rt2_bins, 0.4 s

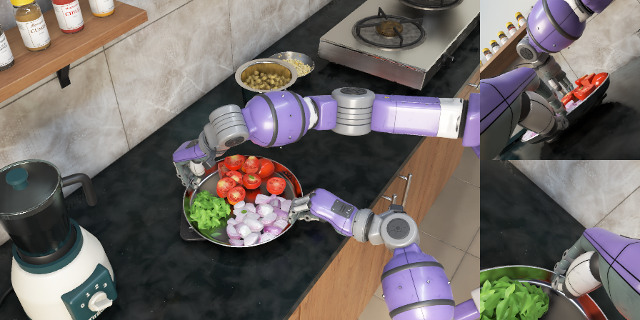R 745 -305 42, 0 0 -100, 81 -59 0, 0, tips 15 41 123, 21 52 126, 1 53 125, -14 54 122. L 520 -167 45, 57 -43 -71, -57 42 -71, 0, tips 15 -43 124, 21 -53 126, 3 -53 125, -12 -54 122. Camera 704 558 874, -6 -74 -67, -99 13 -5

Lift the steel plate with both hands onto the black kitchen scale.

0 128 128 124 128 128 128 255 128 128 128 128 128 128 128 128 128 128 128 128 128 128 123 128 128 128 255 128 128 128 128 128 128 128 128 128 128 128 128
